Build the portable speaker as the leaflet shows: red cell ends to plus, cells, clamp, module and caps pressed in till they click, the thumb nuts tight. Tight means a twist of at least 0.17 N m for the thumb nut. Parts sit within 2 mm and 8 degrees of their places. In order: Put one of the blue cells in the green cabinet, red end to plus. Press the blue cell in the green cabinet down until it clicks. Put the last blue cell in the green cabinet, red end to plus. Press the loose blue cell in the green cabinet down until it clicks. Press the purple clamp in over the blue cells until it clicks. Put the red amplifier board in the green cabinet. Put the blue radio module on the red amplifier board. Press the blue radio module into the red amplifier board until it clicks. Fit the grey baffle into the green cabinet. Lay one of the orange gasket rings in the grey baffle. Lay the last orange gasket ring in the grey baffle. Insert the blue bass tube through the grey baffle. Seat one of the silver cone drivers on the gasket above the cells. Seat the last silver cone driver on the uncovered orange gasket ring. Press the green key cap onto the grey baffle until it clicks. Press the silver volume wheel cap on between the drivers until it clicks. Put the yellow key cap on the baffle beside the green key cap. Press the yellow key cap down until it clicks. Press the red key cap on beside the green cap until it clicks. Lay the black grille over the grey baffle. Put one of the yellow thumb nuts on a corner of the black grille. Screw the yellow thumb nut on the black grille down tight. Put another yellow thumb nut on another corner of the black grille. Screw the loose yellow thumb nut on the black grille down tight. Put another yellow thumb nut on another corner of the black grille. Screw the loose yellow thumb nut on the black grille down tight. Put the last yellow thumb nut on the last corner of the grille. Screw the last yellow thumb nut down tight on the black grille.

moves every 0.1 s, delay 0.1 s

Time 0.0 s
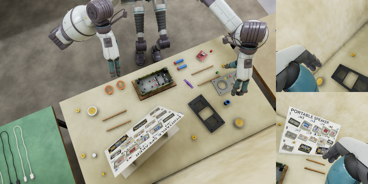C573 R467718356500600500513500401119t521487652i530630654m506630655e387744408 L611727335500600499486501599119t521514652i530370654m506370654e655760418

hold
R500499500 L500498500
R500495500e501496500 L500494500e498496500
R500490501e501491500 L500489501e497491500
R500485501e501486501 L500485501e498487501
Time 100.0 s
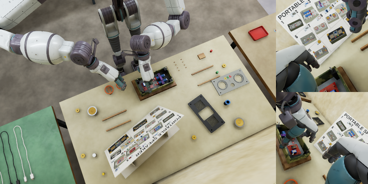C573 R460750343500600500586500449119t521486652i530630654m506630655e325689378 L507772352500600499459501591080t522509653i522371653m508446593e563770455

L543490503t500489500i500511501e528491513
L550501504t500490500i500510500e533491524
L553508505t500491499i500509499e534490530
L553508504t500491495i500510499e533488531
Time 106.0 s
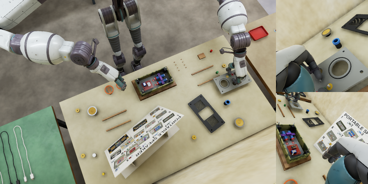C573 R460750343500600500586500449119t521486652i530630654m506630655e325689378 L642786363502600496461505592012t524465634i526422636m508445581e615733503

L460472501t501491496i502510495m500500498e503496502
L451483500e498503499
L446492499t501490496i502511495m501500500
L445495499i502512494
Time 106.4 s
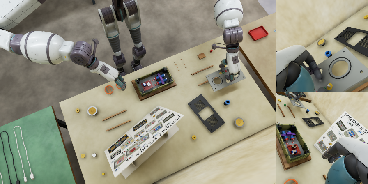C573 R460750343500600500586500448119t521486652i530630654m506630655e325689378 L621775362502600496461505592012t524465634i526422636m509445579e615733504

L445497500m500500501
L445496501t501489496i503513494m500500501
L444496500t501488495
L445496500501499500500i503514493
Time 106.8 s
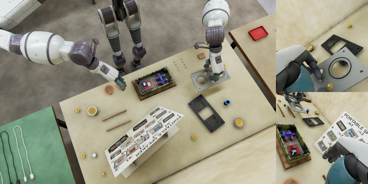C573 R460750343500600500586500449119t521486652i530630654m506630655e325689378 L600774362502600496461505592012t524465634i527422636m509445580e611739501

L445497500
L445497500t501486494i502515492
L445497500e482519481
L445496500m500500499e480519479
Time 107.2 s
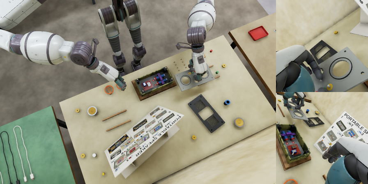C573 R460750343500600500586500449119t521486652i530630654m506630655e325689378 L573773362502600496460505591012t524465634i527422636m509445580e601750492

L445495500500500500500e477521477
L444497500e474522476
L445497500e472521474
L445495500e471519473
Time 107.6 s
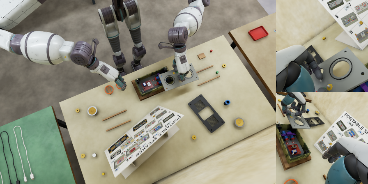C573 R460750343500600500586500449119t521486652i530630654m506630655e325689378 L552771361502600496460505591012t524465634i527422636m509445579e594757485

L445497500e469518473
L446497500e467517473
L451500500e469515477
L460503501500499500500e474512483
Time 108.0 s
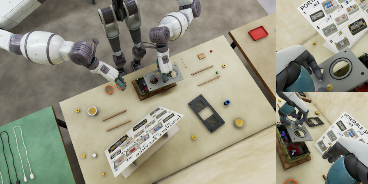C573 R460750343500600500586500448119t521486652i530630654m506630655e325689378 L529770360502600496460505591012t524465634i527422636m509445579e580765473

L473507500
L487511500
L497510500
L501504501500501501500
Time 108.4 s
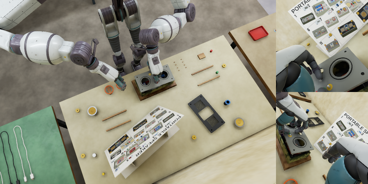C573 R460750343500600500586500449119t521486652i530630654m506630655e325689378 L519774360503600496459505591012t524465634i527422636m509445579e572769469

hold
hold
L499500500
hold
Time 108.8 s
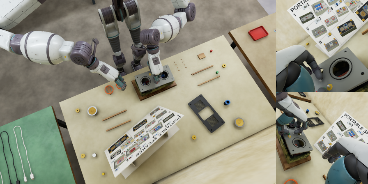C573 R460750343500600500586500448119t521486652i530630654m506630655e325689378 L520774360502600496459504591012t524465634i527422636m509445579e573769470

hold
L500500500499498499500
L500500500498497498500
L499500501497497497500
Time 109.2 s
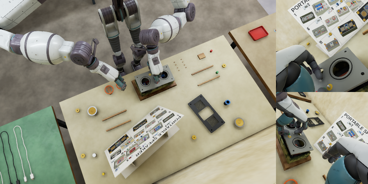C573 R460750343500600500586500448119t521486652i530630654m506630655e325689378 L519774360503600495458506591012t524465634i527422636m509445579e572769470

L499500501497497497500
L500501501
L500502500500499499500
hold
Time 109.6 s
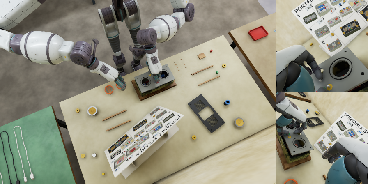C573 R460750343500600500586500449119t521486652i530630654m506630655e325689378 L519775361506600493455510589012t524465634i527422636m509445579e571770470

hold
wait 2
L501500500
L501501500
L500502500t503486495
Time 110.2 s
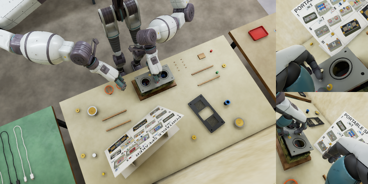C573 R460750343500600500586500449119t521486652i530630654m506630655e325689378 L519775360507600493455510589012t524465634i527422636m509445579e571770470

L500504500
L500505500
L500505501
L500504501
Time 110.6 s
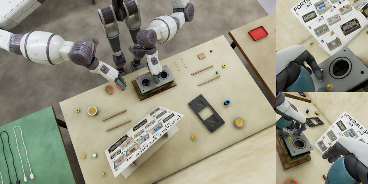C573 R460750343500600500586500449119t521486652i530630654m506630655e325689378 L520777360507600493455509589012t524465634i527422636m509445579e571770471

L500505500
L500505500
L500505500
L500505500
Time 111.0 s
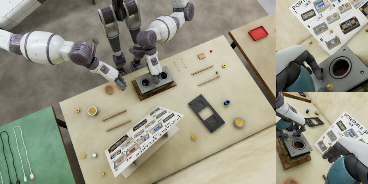C573 R460750343500600500586500448119t521486652i530630654m506630655e325689378 L520779361507600493455509589012t524466634i527422636m509445579e571770472

L499505500
L499504500
L500504500
L500504500
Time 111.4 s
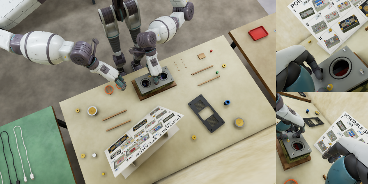C573 R460750343500600500586500449119t521486652i530630654m506630655e325689378 L520781361507600493455509589012t524466634i527422636m509445579e570771474

L500503500
hold
hold
L500501500t501492497i500508496
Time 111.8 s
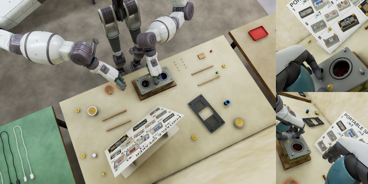C573 R460750343500600500586500448119t521486652i530630654m506630655e325689378 L520782361507600493455509589012t524466634i527422636m509445579e570771474

Lt500500501i500501500
L500500500t500501500i500499500
hold
Lt500502500i500498500
Lt500502500i500498500
Lt500505500i500495500m500500501
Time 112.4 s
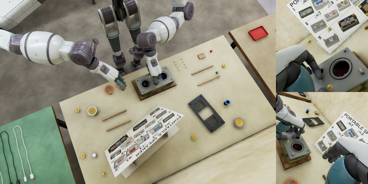C573 R460750343500600500586500449119t521486652i530630654m506630655e325689378 L520782361507600493455509589014t524467634i527421636m509445579e570771474

Lt500505499i499493499m500501506
Lt500502499m500502509
Li499497499m499501509
Lt500498500m499500507
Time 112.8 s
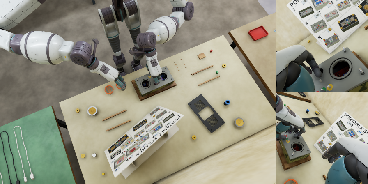C573 R460750343500600500586500449119t521486652i530630654m506630655e325689378 L520782361507600493455510589021t524471633i526414636m509446587e570771474

L500499500t500499500
Lm500499503
L500499500
L500499500
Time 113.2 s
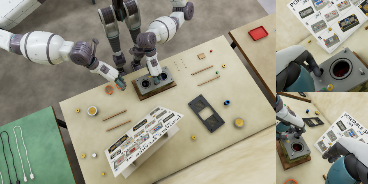C573 R460750343500600500586500448119t521486652i530630654m506630655e325689378 L520782361507600493455510589020t524470633i526413635m508446593e570771474

hold
hold
hold
R493492497 L495498499500502500500e502498495
R485484494 L488496499501505500500
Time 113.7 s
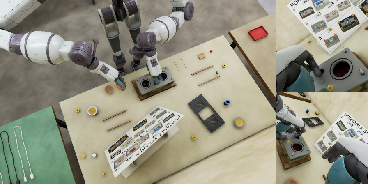C573 R460750343500600500586500449119t521486652i530630654m506630655e325687379 L519782361507600493455509589020t524470633i526413635m508445593e571771473

R476474490 L481493498501509500500
R470469488 L474492498501512501500
R471469488 L471490497501515501500
R475474490 L469490497501517501500
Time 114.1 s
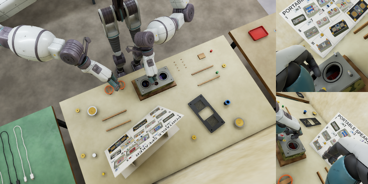C573 R451740339500600499586500449119t521486652i530630654m506630655e319674384 L512779359506600493466508594020t524470633i526413635m508445593e570770470

R481480491 L470491496501518501500e503494482
R487485493 L471490496501518501500
R493492496 L472491496502518501500
L472491497502518502500
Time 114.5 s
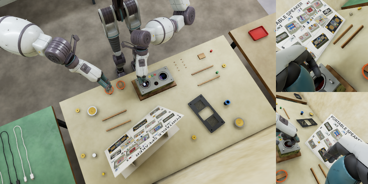C573 R442730335500600499586500449119t521486652i530630654m506630655e315661391 L497775358504600494495506600020t524470633i526413635m508445593e570767459

L472492497502519502500
L472493497502519501500
L471497496502518501500
L472503496502518501500
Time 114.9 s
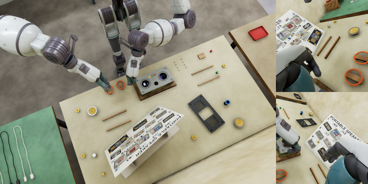C573 R442730335500600500586500449119t521486652i530630654m506630655e315661391 L485771356502600496522504597020t524470633i526413635m508445593e569765451

L478514497502518501500e504493489
L485524498501518501500e509494496
L493529499501516501500e511495502
L499529500502513501500
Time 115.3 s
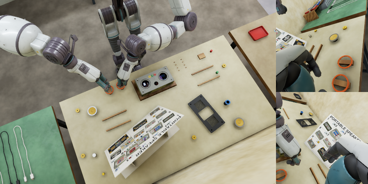C573 R442730335500600500586500449119t521486652i530630654m506630655e315661391 L476779355501600498547501588020t524470633i526413635m508445593e572762448

L501523499501510501500
L501518499501507501500
L500510500500504501500
hold
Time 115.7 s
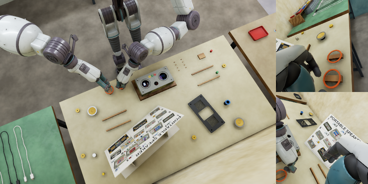C573 R442730335500600500586500449119t521486652i530630654m506630655e315661391 L476788355501600500558500581020t524470633i526413635m508445593e574761449

hold
L501500500
hold
hold
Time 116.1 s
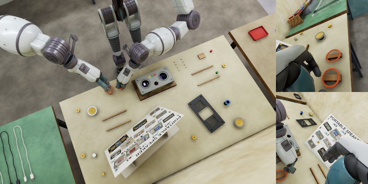C573 R442730335500600500586500449119t521486652i530630654m506630655e315661391 L476788355500600499559501581020t524470633i526413635m508445593e575761449

L496502503t500497500i500503500
L492504505t500493500i500507500
L491506507t500490500i501510500
L493507506t500500499i500501499
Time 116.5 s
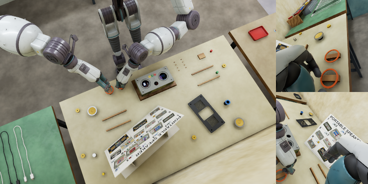C573 R442730335500600500586500449119t521486652i530630654m506630655e315661391 L474789356500600499559501581013t524465633i526418635m508445593e573763450

L495510504t501494497i501506497m500500497
L497511502t500504500i500503500m500501500
L499512501t500499501m500500501
L500511500t500499502
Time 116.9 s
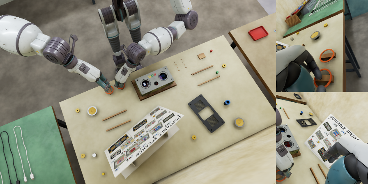C573 R442730335500600500586500449119t521486652i530630654m506630655e315661391 L472793358500600499559501581006t525461632i527424634m508446591e572764451

L500509500
L500506500t500496500
Lt500494497i501507497m500500498
Lt501489494i502512495m500501496
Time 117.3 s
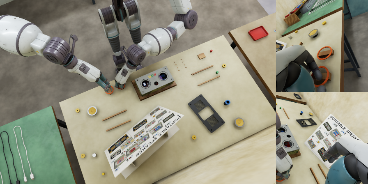C573 R442730335500600500586500449119t521486652i530630654m506630655e315661391 L472796357500600499559501581004t524460633i527425634m508445593e572765453

Lt501489495i502511495
Lt500504502i499494503m500500502
Lt499506504i499495505
Lt499502503i499500504
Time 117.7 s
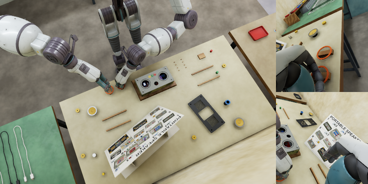C573 R442730335500600500586500449119t521486652i530630654m506630655e315661391 L472797358500600499559501581000t525452630i528433631m509446590e572765453

Lt499496502i500503502
Lt500495501i500504501
Lt500495500i500504500
Lt500500499i500500501
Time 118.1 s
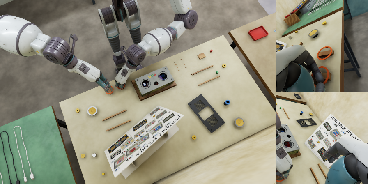C573 R442730335500600500586500449119t521486652i530630654m506630655e315661391 L472796357500600499559501581000t524453634i527432635m509446593e572765453

Lt500498498i500502499m500500499
Lt501495497i501504497m500500496
Lt501493497i501506497
L501501500m500500496
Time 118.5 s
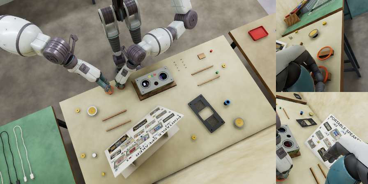C573 R442730335500600500586500449119t521486652i530630654m506630655e315661391 L472796357500600499559501581000t524452633i528433635m509446591e572765453

L501496501m500500496
L502489503m500500496
L508483510m500500496
L516482519500499500500m500500496
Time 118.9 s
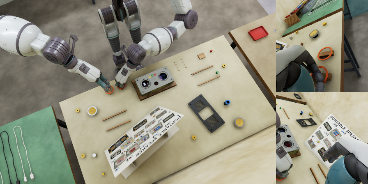C573 R442730335500600500586500449119t521486652i530630654m506630655e315661391 L472794358500600499559501581000t524452633i527433636m509446586e572764453

L523485530501494500500
L528487536501490500500m500500496
L531488537500487500500
L534489534500485499500e520496541
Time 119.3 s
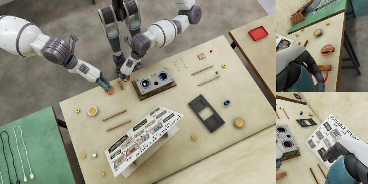C573 R442730335500600500586500449119t521486652i530630654m506630655e315661391 L483786372500600499550501587000t524452633i527433636m509445580e582763468

L538490526501484499500m500499499e520493536
L543489514501483500500
L545490501501483500500
L547491490500483499500
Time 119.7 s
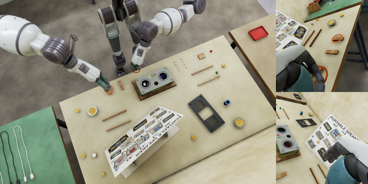C573 R442730335500600500586500449119t521486652i530630654m506630655e315661391 L500782382499600499528501596000t524452633i527433636m509445579e590760483

L546492483500483499500
L545492480500483499500
L544493479500484499500
L543494480500485499500e510492499
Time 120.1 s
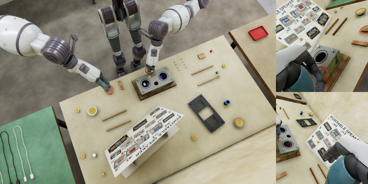C573 R442730335500600500586500449119t521486652i530630654m506630655e315661391 L519778375499600499503501600000t524452633i527433636m509445579e594757485

L537498483500488500500
L529502487500491500500
L516508493500494499500
L506510498499496499500
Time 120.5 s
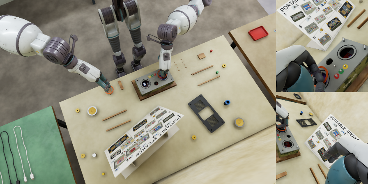C573 R442730335500600500586500449119t521486652i530630654m506630655e315661391 L533777369499600500488500599000t524452633i527433636m509445579e596755486

L500507500
hold
hold
hold
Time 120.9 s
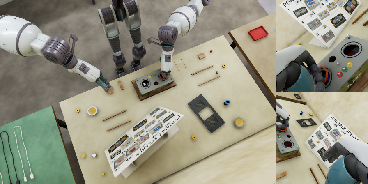C573 R442730335500600500586500449119t521486652i530630654m506630655e315661391 L535780369500600499485501599000t524452633i527433636m509445579e595755487

L498502500500500498500
L497504501501500496500
L497504501
L499504500
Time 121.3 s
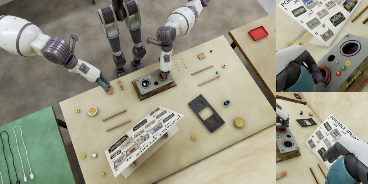C573 R442730335500600500586500449119t521486652i530630654m506630655e315661391 L534781369503600500485501599000t524452633i527433636m509445579e594756486

hold
L500501500
hold
hold
